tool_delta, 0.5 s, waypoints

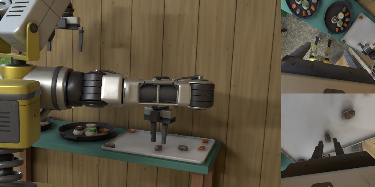R 80 376 1282, 0 100 0, 84 0 -54, 33. L -290 50 1369, 0 100 0, 100 0 -7, 110. Base. Camera 422, 1 16 99, 100 -3 0

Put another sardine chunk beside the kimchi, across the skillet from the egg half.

R499499525500500508494 L500500500 B500500500
